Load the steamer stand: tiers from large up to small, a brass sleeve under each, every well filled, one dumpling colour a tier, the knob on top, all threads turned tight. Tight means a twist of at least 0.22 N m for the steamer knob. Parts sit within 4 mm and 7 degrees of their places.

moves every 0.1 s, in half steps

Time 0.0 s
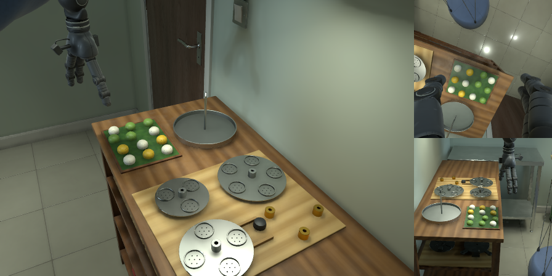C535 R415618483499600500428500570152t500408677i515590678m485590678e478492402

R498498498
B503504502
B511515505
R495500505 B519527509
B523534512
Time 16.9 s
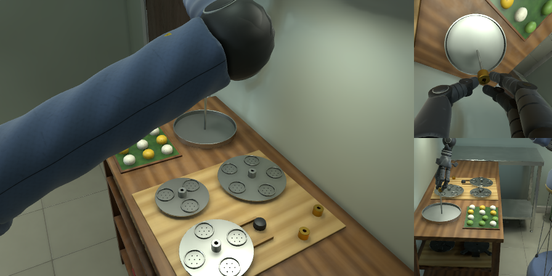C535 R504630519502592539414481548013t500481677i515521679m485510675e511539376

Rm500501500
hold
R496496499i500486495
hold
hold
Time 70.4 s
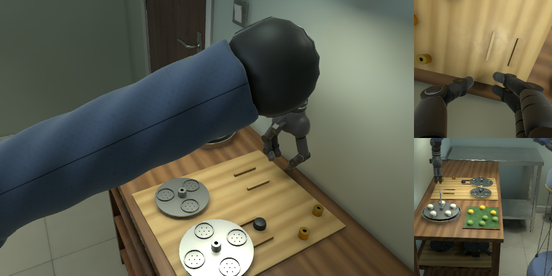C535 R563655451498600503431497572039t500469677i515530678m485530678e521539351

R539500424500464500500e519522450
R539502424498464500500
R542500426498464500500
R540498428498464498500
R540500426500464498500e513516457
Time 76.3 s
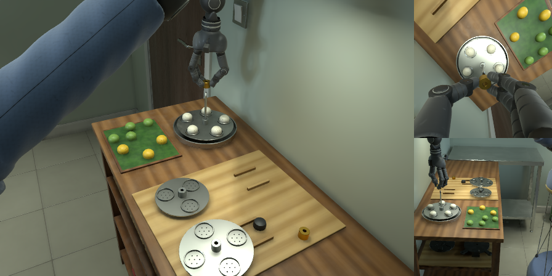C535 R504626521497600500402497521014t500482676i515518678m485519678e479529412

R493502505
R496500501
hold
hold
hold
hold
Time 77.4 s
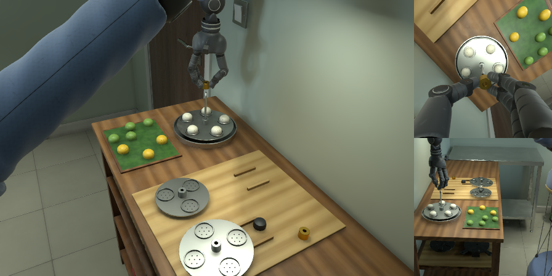C535 R504627520496600501402496520014t500482676i515518678m485519678e480529411

R500500490502500502500
R498500488502500502500
R498500490500500502500
R497504496
R496506501
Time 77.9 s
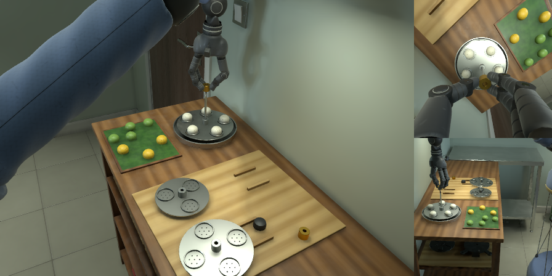C535 R504629519494600501402494520014t500482676i515518678m485519678e483529408

R496506501
R496504499
R498504498
R498504498
R496506499
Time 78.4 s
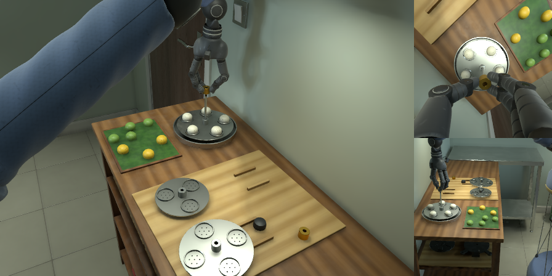C535 R504631519494600501402494520014t500482676i515518678m485519678e484531408

R496504499
hold
hold
R498514500
R498536500
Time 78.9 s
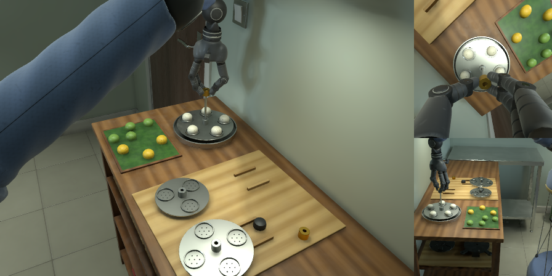C535 R504634519495600501402494520014t500482676i515518678m485519678e485532408

R498562500
R498576498
R498578498e518546509
R496568501
R496548501t500515494m500485494
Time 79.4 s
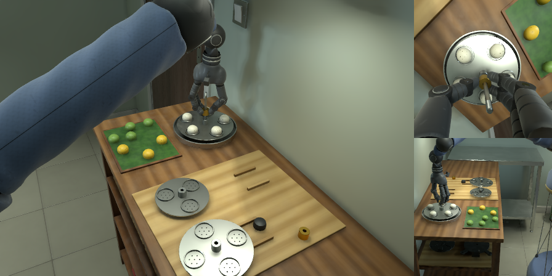C535 R504654519494600501402494520014t500482676i515518678m485519678e490542409

R496530499
R498510498
hold
R496496501
hold
hold
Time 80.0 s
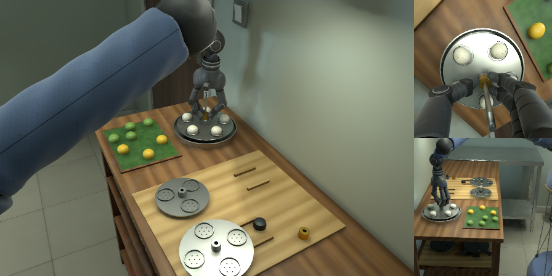C535 R504657519494600501402494520014t500482676i515518678m485519678e491544410

hold
R498496498500498500500t500508497i500494498m500493497
Rt500499500i500499500m500499500
Rt500498500i500502500m500501500
R498494500500502500500t500498500i500503500m500503500
R498478500t500497500i500504500m500504500
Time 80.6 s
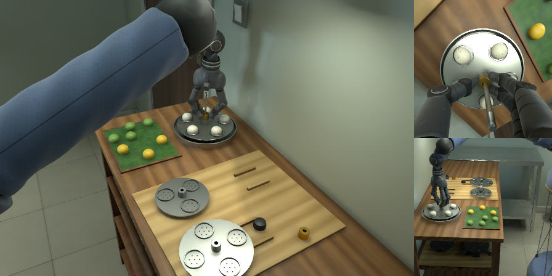C535 R504657519494600501402494520019t500479676i515520678m485521678e491544409

R496458499t500492500i500508500m500508500
R493430497t500491500i500510500m500508500
R493408493i500507500m500506500
R486402488500500498500e475448494
R476408480
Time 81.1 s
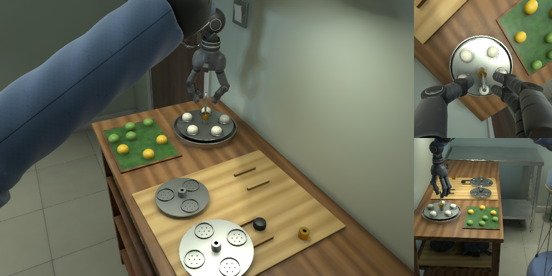C535 R503638517495600502402495520037t500470676i515530678m485529678e488533406

R464438470
R458472459
R460500438
R467514417e550494428
R480522400e556498417
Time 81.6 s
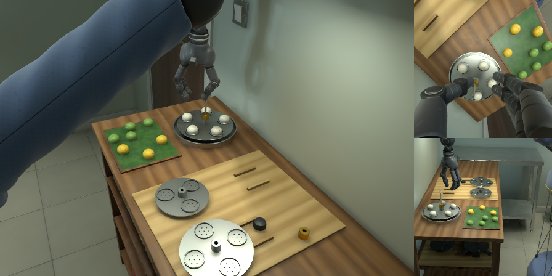C535 R494631503496600502402495520038t500469676i515530678m485530678e495525391

R494522396e556504415
R506522395e554506413
R512522394498500500500e550510414
R514522394e547514412
R516520396e543514411
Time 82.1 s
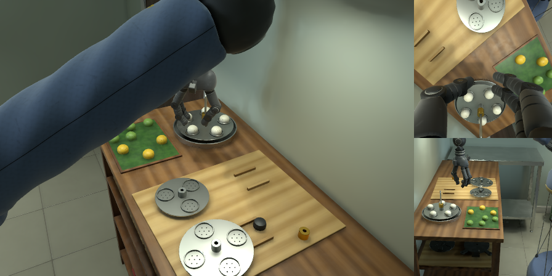C535 R496638474496600502402496520038t500469676i515530678m485530678e510526365

R516520396e537514412
R516520398e535516410
R516520398e530518409
R516520396e526520408
R516522396e524522406
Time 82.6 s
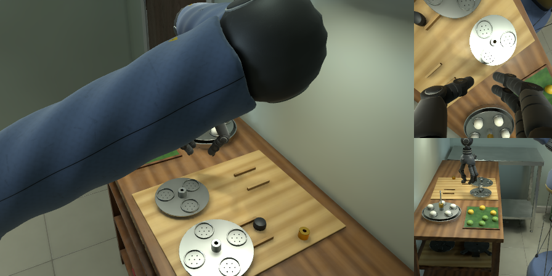C535 R501644445496600502402495521038t500469676i515530678m485530678e519529338

R516518396
R516520396
R516522396498500498500
R514520398e507526405
R514518398e505530402
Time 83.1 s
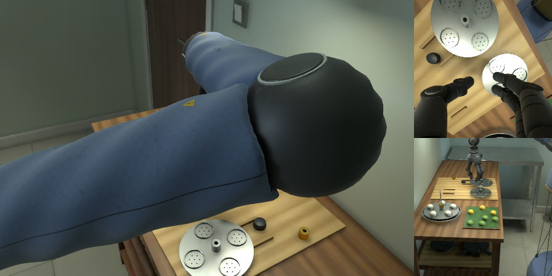C535 R507651416496600502402496520038t500469676i515530678m485530678e523536310

R516518396e502536400
R516520398e498540399
R515520404e495542405
R513516412
R509510435
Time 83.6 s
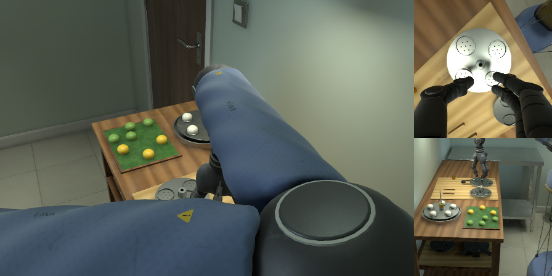C535 R512656389496600502402496520038t500469676i515530678m485530678e523547282

R503508459
R501502484
hold
R498496500
hold
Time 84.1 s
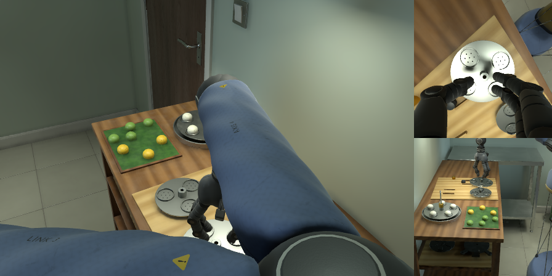C535 R513658384496600501402496520038t500469676i515530678m485530678e522550277

hold
hold
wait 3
R496506499501500496500t500505500i500495500m500495500
R494516499503500493500
R492524499504500491500i500495500
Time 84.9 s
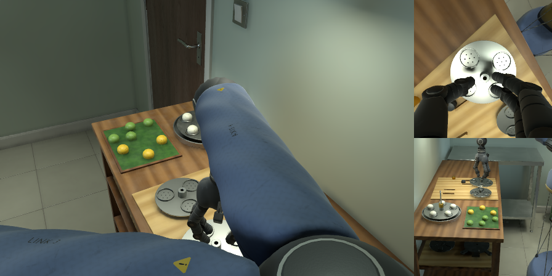C535 R513660384499600502402498520031t500473676i515527678m485527678e522551277

R494524499505500493500t500505500i500495500m500495500
R496520499503500495500t500505500i500495500m500495500
R496514499i500495500m500495500e499506496
R496504501t500505500i500495500m500495500
Rt500504500i500495500m500495500
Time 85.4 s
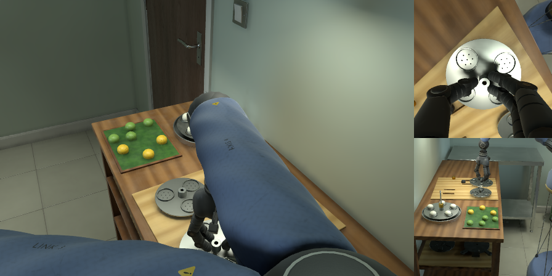C535 R512665384502600504402502520018t500479676i515520678m485520678e523553276

Rt500504500i500495500m500495500
Rt500499500i500499500m500495500
Rt500504499i500496499m500497499
R498498500t500512495i500491496m500492496
Rt500520491i500486494m500488494
Rt500515494i500489496m500491496
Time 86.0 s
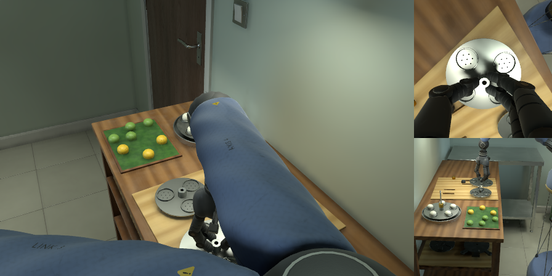C535 R512665384502600504402501521011t500483676i515516678m485516677e523553276

Ri500489496m500490497
R496494501
R496480503
R496462511t500514494m500490496
R495452538t500516493i500487495m500488495
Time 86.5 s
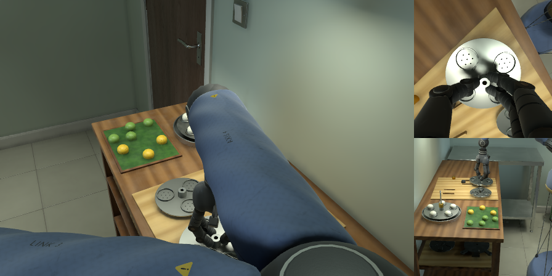C535 R512660386502600505402501520011t500483676i515516678m485516678e522551277

R494448568500500502500t500518492i500486494m500486494
R494454590498500502500t500520491i500484494m500485494e507450586
R493458599e503448599
R492460603e502456599
R492460601500500502500e499466596
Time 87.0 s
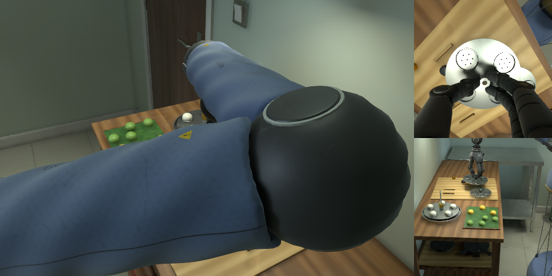C535 R511649411501600503402500521010t500483676i515516678m485516678e523538301

R492460601e497470594
R492462601500500502500e492470593
R492460603e488472594
R492460603e486478592
R492460601500500502500e484482592
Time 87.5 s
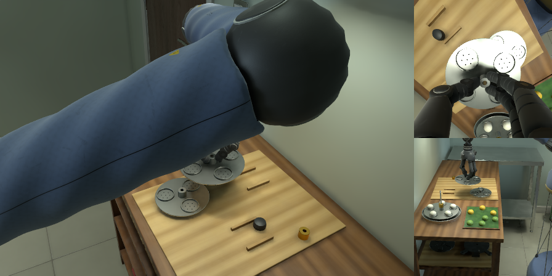C535 R509640440499600502402499520010t500483676i515516678m485516678e519528329

R492462601e482484593
R492462601e478484591
R492460603502500500500e474486592
R490460603500500502500e470490595
R492462601e464492596
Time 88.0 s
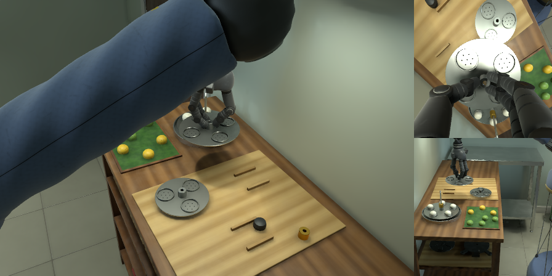C535 R507630468497600502402496520010t500483676i515516678m485516678e512523356

R492466603e460494596
R490466603502502500500e457496599
R490472605e443488604
R492478605500500502500e432486608
R491482607e432502610
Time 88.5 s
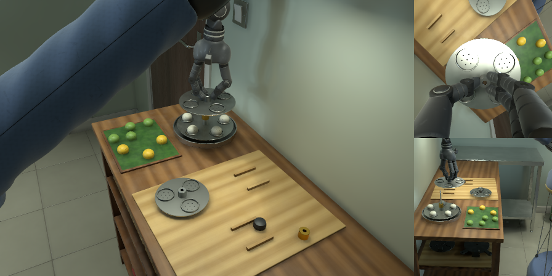C535 R505624497495600501402495521010t500483676i515516678m485516678e496519384

R490488605
R493494595
R494496580502500500500
R495504552
R496508525
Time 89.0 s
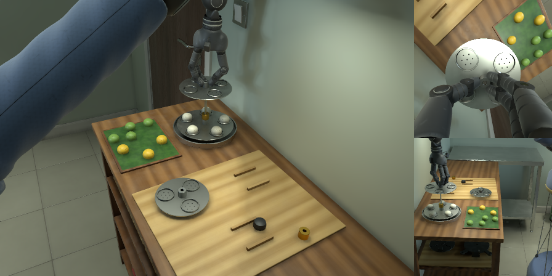C535 R504624518494600501402494521010t500483676i515516678m485516678e481525407

R497506507
hold
hold
hold
hold
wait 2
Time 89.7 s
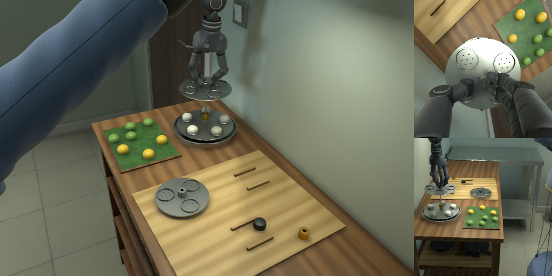C535 R504625519494600502402494521010t500483676i515516678m485516678e481526408

R500498498
R502500498
R500504498498500500500
R498504498
R496504501500500500500
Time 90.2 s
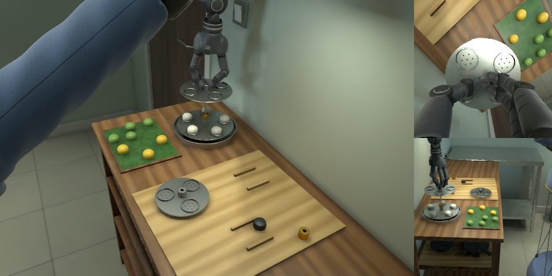C535 R504627519494600501402494521010t500483676i515516678m485516678e481527409

R498504498
R498504498
R496504499
R496506501
R496506501
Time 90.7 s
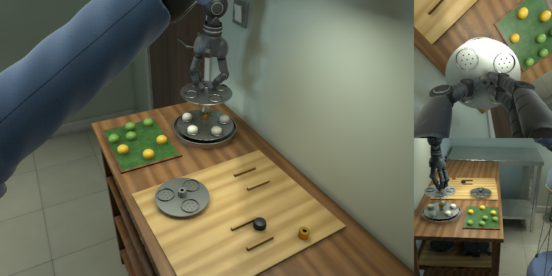C535 R505629519494600501402494521010t500483676i515516678m485516678e482528409

R496502499
hold
hold
hold
R496512501
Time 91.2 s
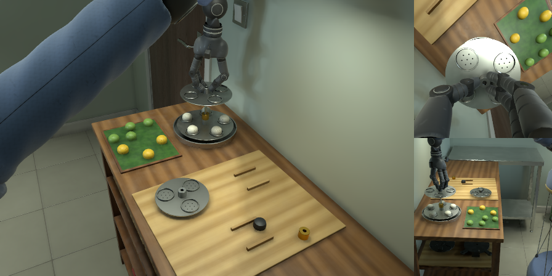C535 R504630519494600501402494521010t500483676i515516678m485516678e482529409

R496528501
R498548500
R498560498
R498562498e514538510
R498552498e510534512
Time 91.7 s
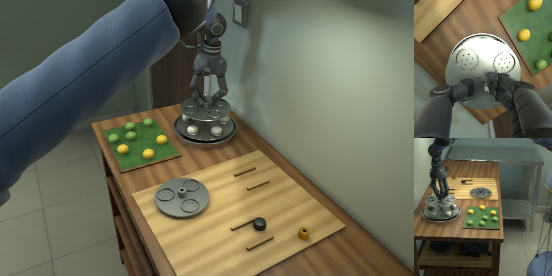C535 R504646519494600501402494521010t500484676i515516678m485516678e486536409

R496532499e508526509
R496520499
hold
R498498500
hold
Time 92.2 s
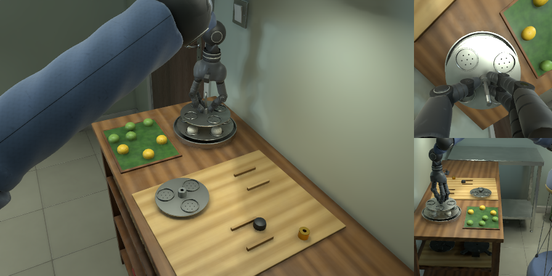C535 R504650519494600501402494521010t500484676i515516678m485516678e488539409

hold
R498498498500498500500t500514494i500487495m500488495
Rt500505499i500496499m500496499
Rt500499500i500501500m500501500
R496494501500502500500t500498500i500502500m500502500
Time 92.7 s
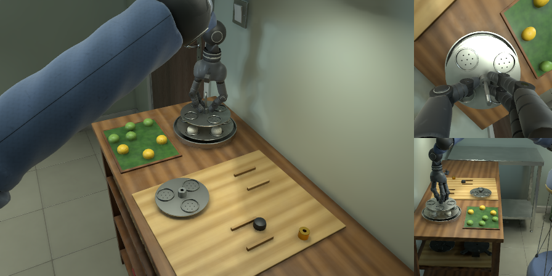C535 R504650519494600501402494520013t500482676i515518678m485517678e488539410

R496480499t500497500i500503500m500503500
R493464495t500496499i500504499m500504499
R481456485t500487500i500512500m500513500
R464462472500500498500t500487500i500513500m500513500
R443482455i500510500
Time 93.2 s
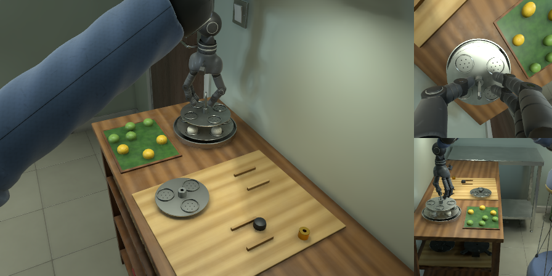C535 R499642514495600501402495521038t500469676i515530678m485529678e489533405

R425502444500500498500e527482457
R410514449t500498500
R400514461498500498500
R393516470
R391516479e495502507
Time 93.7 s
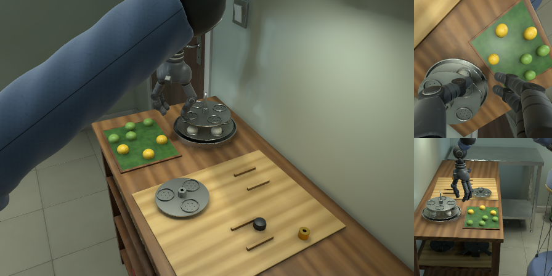C535 R474646503497600501402497521044t500466676i515533678m485532678e494530396

R391516481500500500500
R391514483500500498500
R393516483
R392516485498500500500
R392516485e476506535
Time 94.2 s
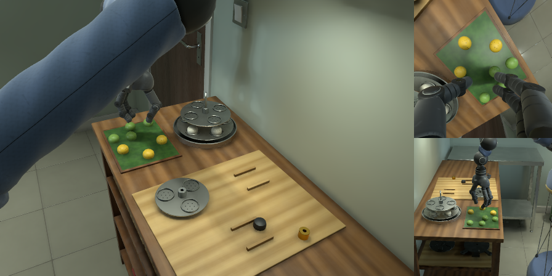C535 R445650498499600500402499521044t500466676i515533678m485532678e490530401

R394520484500498498500
R404528485
R419538488
R448538493498500500500
R475532496
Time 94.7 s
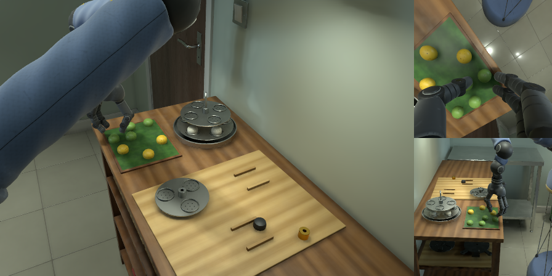C535 R424659494500600500402500520044t500466676i515533678m485532678e484534411

R491516497
hold
hold
hold
hold
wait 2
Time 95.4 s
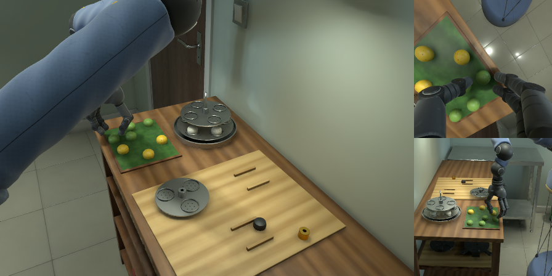C535 R424661494500600500402500520044t500466676i515533678m485532678e484535412

R498506502i500499500
R498516502t500503500i500497500m500498500
R496524503m500497500e498514511
R496524503t500502500i500499500m500499500
R498520502t500504499i500496499m500496499
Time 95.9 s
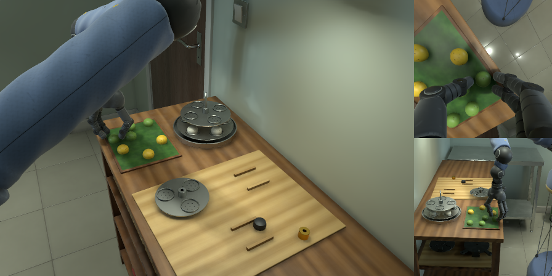C535 R424666495500600500402500520039t500469676i515530678m485530678e484538413

R500514500t500501500i500499500m500499500
Rt500503500i500497500m500498500
Rt500500501i500499501
Rt500502500i500498500
Rt500499500i500500501
Rt500504500i500496500m500497500
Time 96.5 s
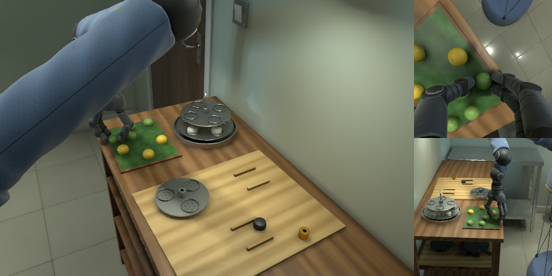C535 R424668495500600500402500520034t500471676i515528678m485528678e484539414

Rt500504500i500495500m500496500
Ri500494499
Rt500499500i500499499m500496500
Rt500499500m500496500
hold
